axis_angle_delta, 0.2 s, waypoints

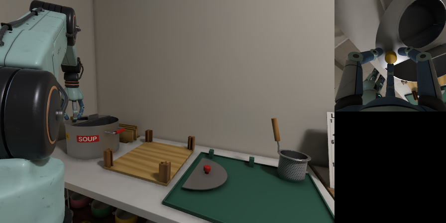R 469 478 1006, 3 8 -100, 51 -86 -5, 40, tips 0 -28 146, 25 14 146, -23 14 146. Base. Camera -135 -281 1200, 90 39 -17, 40 -92 3

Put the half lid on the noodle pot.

position: 0.1 -0.7 3.0; gripper: 3.3; thumb: 0.0 0.4 -0.1; index: -0.7 -0.4 -0.2; middle: 0.5 -0.4 -0.1
base: -0.1 0.0 0.0
